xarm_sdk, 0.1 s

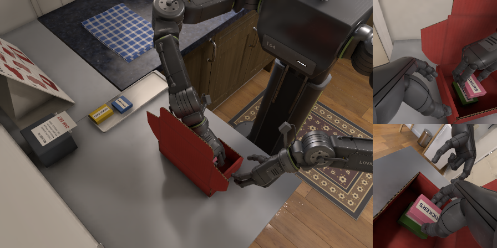R 521 40 70, 0 0 -100, 1 100 0, 37, tips 13 14 105, 20 63 105, 5 64 105, -9 36 47, -18 35 43. L 497 136 102, -1 -67 -74, -99 -9 10, 58, tips 12 -4 105, 20 -75 105, 5 -74 105, -8 -34 55, -18 -33 50. Base. Camera 886 275 841, -42 -39 -82, -70 71 2
right.set_servo_cartesian([520.7, 40.2, 70.1, -180.0, -0.2, 179.3])
right.set_gripper_position(386)
right.move_thumb(12.9, 14.3, 104.7)
right.move_index(20.0, 63.5, 105.3)
right.move_middle(5.4, 63.5, 105.0)
right.move_ring(-8.7, 35.9, 47.0)
right.move_little(-18.4, 34.7, 42.8)
left.set_servo_cartesian([497.2, 135.5, 101.7, 172.5, -41.6, -80.0])
left.set_gripper_position(611)
left.move_thumb(12.4, -3.9, 104.5)
left.move_index(19.6, -74.6, 105.1)
left.move_middle(5.0, -74.2, 104.9)
left.move_ring(-8.2, -33.5, 55.2)
left.move_little(-18.1, -32.6, 49.9)
base.move(0.0, 0.0, 0.0)

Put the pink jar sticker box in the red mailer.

right.set_servo_cartesian([522.1, 41.2, 38.3, -180.3, 0.1, 179.7])
right.set_gripper_position(227)
right.move_thumb(14.6, 37.5, 98.6)
right.move_index(18.8, 51.2, 102.3)
right.move_middle(4.4, 52.4, 102.0)
right.move_ring(-9.0, 35.4, 46.6)
right.move_little(-18.0, 34.7, 42.8)
left.set_servo_cartesian([497.1, 135.2, 101.8, 172.6, -41.6, -80.1])
left.move_thumb(12.5, -3.8, 104.5)
left.move_index(19.6, -74.4, 105.1)
left.move_middle(4.9, -74.4, 104.9)
left.move_ring(-8.2, -33.5, 55.3)
left.move_little(-17.9, -32.7, 50.0)
